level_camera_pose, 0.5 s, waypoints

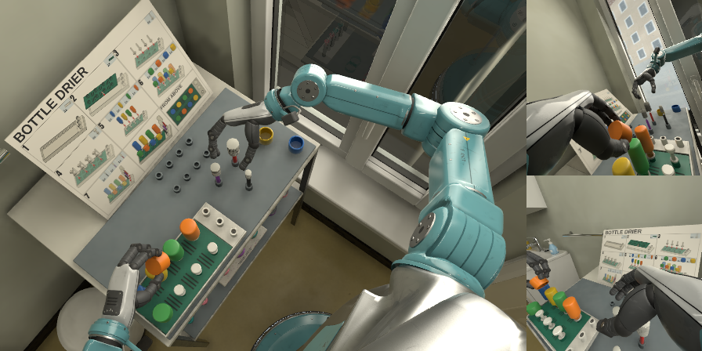R -64 858 368, -29 68 -67, -91 2 42, 49, tips 14 15 125, 21 78 125, 4 79 125. L -197 859 148, 35 76 55, 15 54 -83, 31, tips 15 -22 124, 21 -68 126, 4 -68 126. Base. Camera 1035, 1 93 36, 100 -1 0
R484715342471568433409502542049t500500500i500500500m500500500 L451715287535576555515554417031t500500500i500500500m500500500 B500500500

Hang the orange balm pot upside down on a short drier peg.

R515729363492596474402498522049 L458727279507599513513512402017t500494499i500505499m500502499
